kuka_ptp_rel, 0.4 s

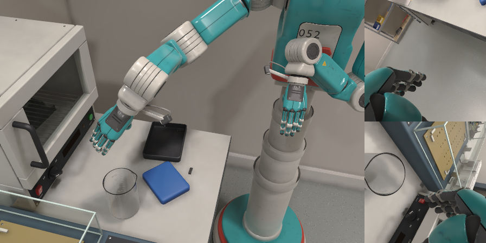R joints 55 42 -26 65 17 -92 8, 399 -380 181, -40 -33 -86, 88 -41 -25, 63, tips 10 -8 81, 14 70 82, 3 70 83, -9 70 80, -19 69 68. L joints 13 1 -68 130 -27 -116 54, 204 -41 131, -2 0 -100, -100 0 2, 63, tips 10 8 81, 14 -69 82, 3 -70 83, -8 -70 80, -19 -69 68. Torso joints 419. Camera 845 -122 671, -72 -19 -67, -25 97 -1

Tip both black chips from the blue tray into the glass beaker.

R: PTP_REL {A1 -15.19, A2 3.14, A3 7.94, A4 21.05, A5 1.72, A6 -4.58, A7 17.04}
R: SET_thumb({thumb_x -2.1, thumb_y -11.7, thumb_z -6.3})
R: SET_index({index_x -0.1, index_y 12.0, index_z -7.0})
R: SET_middle({middle_x -0.1, middle_y 11.7, middle_z -6.8})
R: SET_ring({ring_x 0.2, ring_y 12.1, ring_z -7.1})
R: SET_little({little_x 0.0, little_y 7.9, little_z -6.2})
